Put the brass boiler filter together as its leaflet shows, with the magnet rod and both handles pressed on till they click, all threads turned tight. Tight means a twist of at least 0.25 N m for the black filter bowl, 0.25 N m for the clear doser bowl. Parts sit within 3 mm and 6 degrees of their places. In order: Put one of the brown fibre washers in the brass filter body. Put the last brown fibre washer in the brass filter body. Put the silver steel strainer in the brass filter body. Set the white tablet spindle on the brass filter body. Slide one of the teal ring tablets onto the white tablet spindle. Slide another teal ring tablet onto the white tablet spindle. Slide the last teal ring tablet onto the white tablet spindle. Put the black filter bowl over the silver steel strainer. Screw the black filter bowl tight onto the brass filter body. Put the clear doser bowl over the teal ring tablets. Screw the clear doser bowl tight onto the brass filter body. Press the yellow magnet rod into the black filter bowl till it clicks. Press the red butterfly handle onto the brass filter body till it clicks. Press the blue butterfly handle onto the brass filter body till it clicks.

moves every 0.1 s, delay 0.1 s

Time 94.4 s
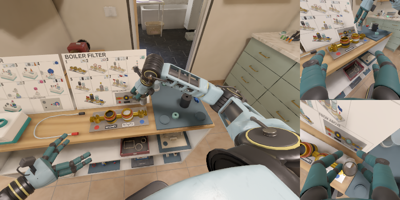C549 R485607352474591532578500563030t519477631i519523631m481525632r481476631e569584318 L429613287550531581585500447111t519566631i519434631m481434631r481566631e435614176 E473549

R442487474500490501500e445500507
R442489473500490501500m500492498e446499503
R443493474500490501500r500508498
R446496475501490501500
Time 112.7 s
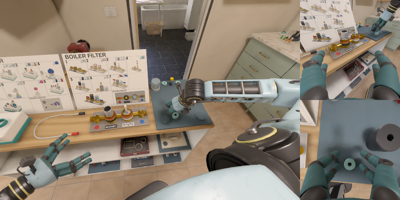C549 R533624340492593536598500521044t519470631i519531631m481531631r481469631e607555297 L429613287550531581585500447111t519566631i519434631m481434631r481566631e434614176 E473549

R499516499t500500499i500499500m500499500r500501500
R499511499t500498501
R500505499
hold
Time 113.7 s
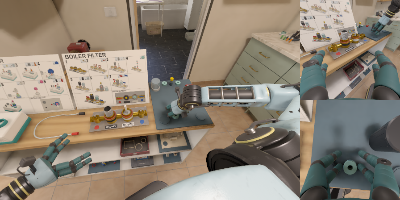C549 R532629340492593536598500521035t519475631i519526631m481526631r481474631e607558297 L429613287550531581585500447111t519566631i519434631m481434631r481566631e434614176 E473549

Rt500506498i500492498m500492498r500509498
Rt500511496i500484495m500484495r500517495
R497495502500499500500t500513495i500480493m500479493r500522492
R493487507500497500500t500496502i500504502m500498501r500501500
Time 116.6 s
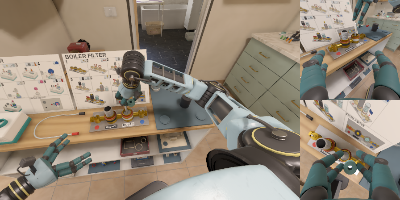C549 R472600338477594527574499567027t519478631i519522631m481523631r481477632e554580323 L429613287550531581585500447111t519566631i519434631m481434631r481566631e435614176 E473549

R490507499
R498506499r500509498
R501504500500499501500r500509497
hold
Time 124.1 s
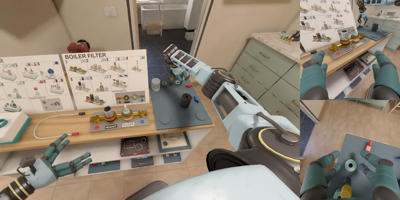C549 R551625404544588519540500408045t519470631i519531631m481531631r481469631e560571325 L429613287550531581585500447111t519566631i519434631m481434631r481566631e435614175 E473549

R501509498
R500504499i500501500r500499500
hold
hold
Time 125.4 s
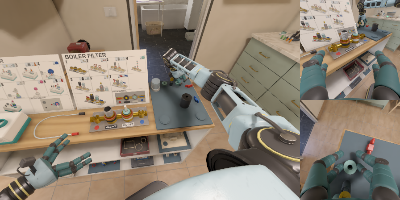C549 R551628404544588519540500408023t519480630i519519630m481523631r481476631e560572325 L429613287550531581585500447111t519566631i519434631m481434631r481566631e435614175 E473549

R500493497499499500500
R500481496499497501500
R500469492498493501500m500497500r500503500
R498461485498489502500
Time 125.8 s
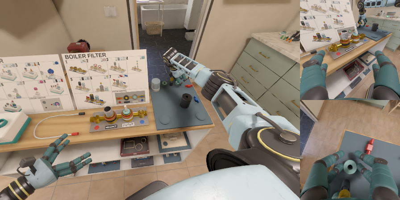C549 R551626404543588519541500409024t519479631i519519630m481524631r481476631e561572325 L429613286550531581585500447111t519566631i519434631m481434631r481566631e435614175 E473549

R497463482497488502500r500504500
R495472484498490502500m500496499
R496484489498494501500
R497492494m500495499r500505499
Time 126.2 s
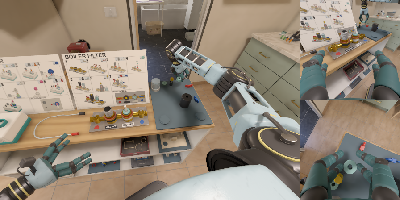C549 R549614399538590523553499415027t519478631i519521631m481524632r481476632e572568323 L429613287550531581585500447111t519566631i519434631m481434631r481566631e435614176 E473549

R498497497499499500500
Rm500495498r500505498
Rr500506498
Rm500494498
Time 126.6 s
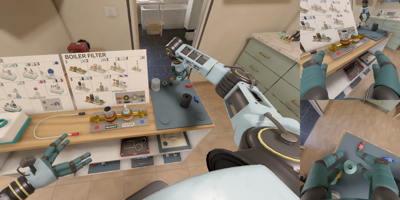C549 R549613398538590522555498416027t519478631i519521631m481524631r481476632e572568323 L429613287550531581585500447111t519566631i519434631m481434631r481566631e435614175 E473549

Rr500506498
hold
R495495494500497501500m500493499r500507498
R485488486499492502500
R472481476498486502500
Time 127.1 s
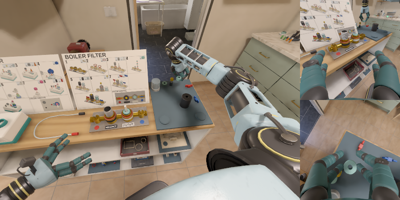C549 R548612397537590523556498417027t519478631i519521631m481524631r481477631e572568323 L429613287550531581585500447111t519566631i519434631m481434631r481566631e435614175 E473549

R460477468497481502500m500492498
R451478463497479503500
R446480461497478503500r500508498
R444483460498478503500m500492498
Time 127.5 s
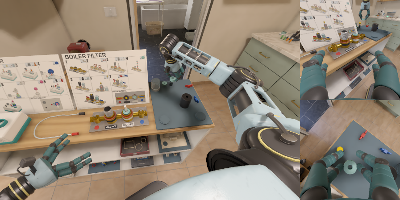C549 R531604385527592529575498434027t519478631i519521631m481523631r481477631e575567322 L429613287550531581585500447111t519566631i519434631m481434631r481566631e435614176 E473549

R444486460498478502500
R444488459499478502500m500491498
R443489458499478502500r500509498e482496507
R444489458500478502500e481490508
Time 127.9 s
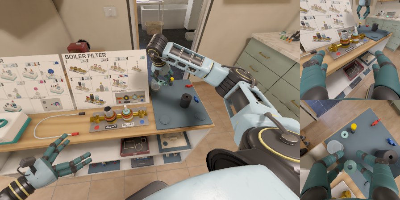C549 R511600372517592534590500456027t519478631i519521631m481523631r481477631e570567324 L429613287550531581585500447111t519566631i519434631m481434631r481566631e435614176 E473549

R444489457500478501500e477487509
R445491456501478501500m500490497e477486508
R446492455502477501500e473489507
R447493456502477501500r500510497e471493506
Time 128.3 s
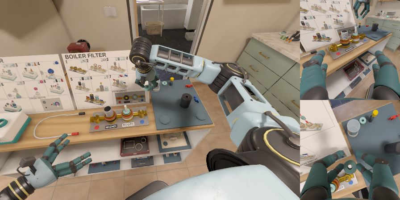C549 R492597358507592539598501481027t519478631i519521631m481523631r481477631e562563327 L429613287550531581585500447111t519566631i519434631m481434631r481566631e435614176 E473549

R449495457503476501500
R452499459503476500500m500490497
R457503463504476500500
R466507470504479500500r500511497
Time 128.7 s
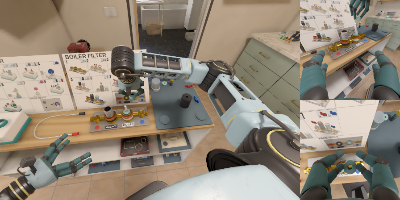C549 R477596345497591542600501506027t519478631i519521631m481523631r481477631e554562328 L429613287550531581585500447111t519566631i519434631m481434631r481566631e435614176 E473549

R477510479504482500500
R487511487503486501500m500489497
R495511494502491501500
R499508498r500512497
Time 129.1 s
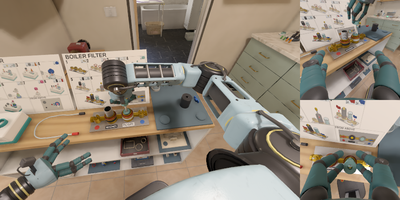C549 R468599339488589545596499527027t519478631i519521631m481523631r481477631e549563328 L429613287550531581585500447111t519566631i519434631m481434631r481566631e435614176 E473549

R500505499
hold
hold
Rm500488497
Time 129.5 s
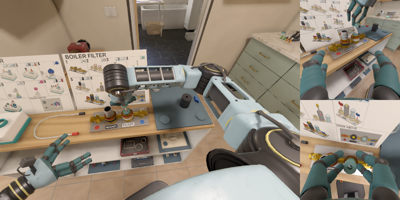C549 R468601338486588545596500529027t519478631i519521631m481523631r481477631e549564328 L429613287550531581585500447111t519566631i519434631m481434631r481566631e435614176 E473549

Rr500513497
hold
Rr500513496
hold
Rm500487496r500513496
R502500500
Rr500513496
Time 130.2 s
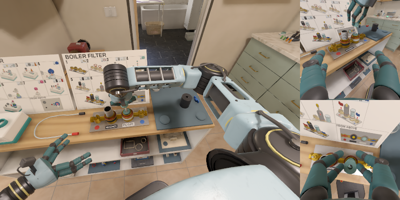C549 R468601338486588545596500529027t519478631i519521631m481523631r481477631e549564328 L429613287550531581585500447111t519566631i519434631m481434631r481566631e435614176 E473549

hold
Rm500486496
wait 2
R501500498502500499500r500514496
R501502498503500498500
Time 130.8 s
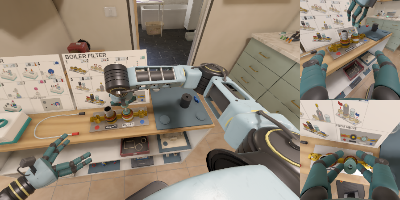C549 R468602339486588545596500529027t519478631i519521631m481523631r481477631e550564328 L429613287550531581585500447111t519566631i519434631m481434631r481566631e435614176 E473549

R501507498m500485495r500514495
R501513499
R501521499
R501527500
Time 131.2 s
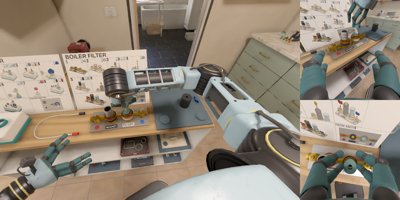C549 R468604338488587547596497529027t519478631i519521631m481523631r481477631e549565328 L429613287550531581585500447111t519566631i519434631m481434631r481566631e435614176 E473549

R501526500
R501520499m500485495
R501511499r500515495
hold
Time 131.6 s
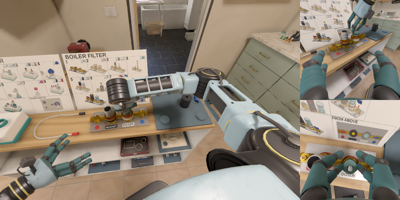C549 R468612339488587547596497529027t519478631i519521631m481523631r481477631e550569327 L429613287550531581585500447111t519566631i519434631m481434631r481566631e435614176 E473549

R501501499
Rm500484495
hold
Rt500494499i500506500m500490496r500510496
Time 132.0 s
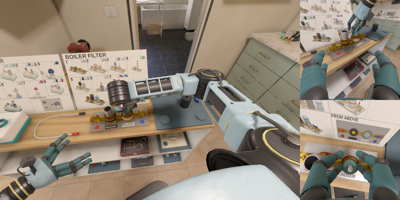C549 R468614338488587547596498529027t519478631i519521631m481523631r481477631e550569327 L429613287550531581585500447111t519566631i519434631m481434631r481566631e435614176 E473549

R500499499t500486500i500514500m500500498r500500498
Rt500488500m500502498r500498498
R500498500m500504499r500496499
R501496500m500505500r500495500
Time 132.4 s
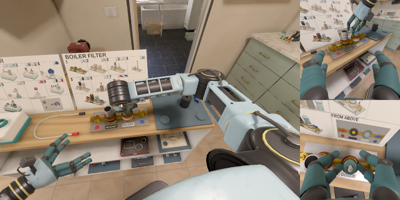C549 R468614338488587547596497529049t519467631i519532631m481524630r481476630e550569327 L429613287550531581585500447111t519566631i519434631m481434631r481566631e435614176 E473549

R501487499m500508501r500492501
R501476499m500508501r500492501
R503464501499499499500m500506501
R506458506498497499500m500504501r500496501
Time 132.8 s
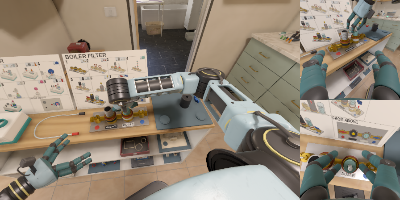C549 R468610338488587547596498529054t519465631i519535631m481532630r481468630e550568327 L429613287550531581585500447111t519566631i519434631m481434631r481566631e435614176 E473549

R515457518497495498500
R525460530495494497500
R535467540495493496500
R541475544495493497500
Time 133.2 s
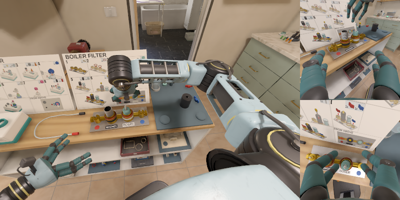C549 R474594345488590543594496535054t519465631i519535631m481535631r481464631e557560328 L429613287550531581585500447111t519566631i519434631m481434631r481566631e435614176 E473549

R545483544495493497500
R548488544495493498500
R549492544495493497500
R549497544496493498500
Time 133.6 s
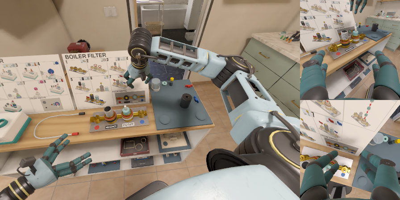C549 R487589359487592536591496542054t519465631i519535631m481535631r481464631e567558326 L429613287550531581585500447111t519566631i519434631m481434631r481566631e435614176 E473549

R547502545496493498500
R546506545496494498500
R544511546496494498500
R541516547496493498500
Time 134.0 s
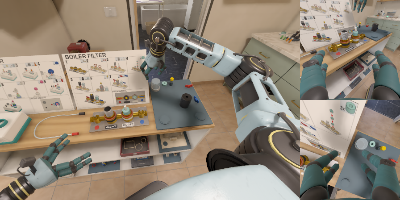C549 R503589375487595530586497550054t519465631i519535631m481535631r481464631e576557323 L429613287550531581585500447111t519566631i519434631m481434631r481566631e435614176 E473549

R535524548496493498500
R529530548496493498500
R522537544497494498500
R516541539497494498500
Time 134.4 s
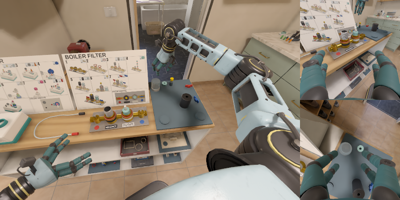C549 R517597391486597522582499557054t519465631i519535631m481535631r481464631e575558324 L429613287550531581585500447111t519566631i519434631m481434631r481566631e435614176 E473549

R510543530498495498500
R505542521499496498500
R502536512500497499500
R501530506500498499500
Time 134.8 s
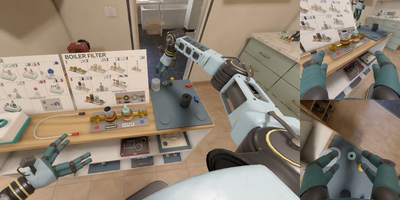C549 R522613404487598516578500563054t519465631i519535631m481535631r481464631e563562326 L429613286550531581585500447111t519566631i519434631m481434631r481566631e435614175 E473549

R500521502
R499514500
R499507499
hold
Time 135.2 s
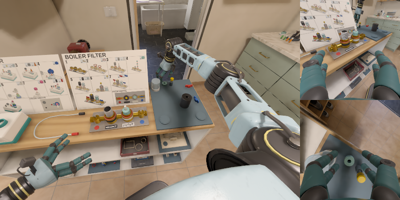C549 R522620405487598516577500564054t519465631i519535631m481535631r481464631e561565326 L429613286550531581585500447111t519566631i519434631m481434631r481566631e435614175 E473549

hold
R499500498500499500500
hold
R500499499
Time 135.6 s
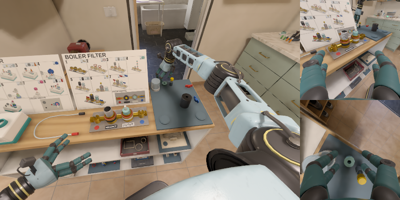C549 R522621405487598516576500565054t519465631i519535631m481535631r481465631e561565327 L429613287550531581585500447111t519566631i519434631m481434631r481566631e435614175 E473549

R500499499
hold
hold
hold
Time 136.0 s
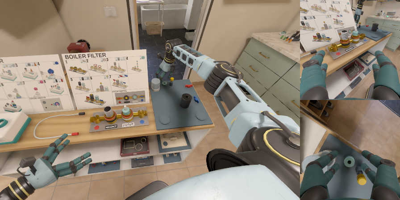C549 R522621405487598516576500565054t519465631i519535631m481535631r481465631e561565327 L429613287550531581585500447111t519566631i519434631m481434631r481566631e435614175 E473549

hold
R499499498
hold
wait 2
R499506498500501500500t500505500i500495500m500495500r500505500
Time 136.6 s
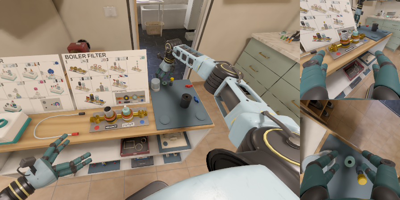C549 R521621405487598516576500565054t519465631i519535631m481535631r481465631e561565327 L429613287550531581585500447111t519566631i519434631m481434631r481566631e435614175 E473549

R499513498
R499520498t500505500i500495500m500495500r500505500
R499520498t500505499i500493499m500493499r500507499
R499517498t500510498i500484497m500484497r500516497
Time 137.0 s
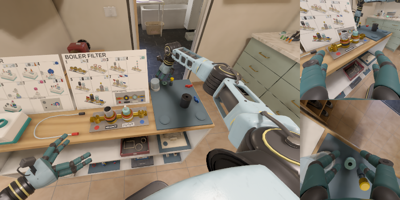C549 R521626405487598516577500564044t519470631i519530631m481531631r481470631e560566326 L429613287550531581585500447111t519566631i519434631m481434631r481566631e435614175 E473549

R500511498t500499500i500500501m500500499r500499500
Ri500504501m500504501r500495501
Rm500507501r500493501
R500500499t500497500m500503500
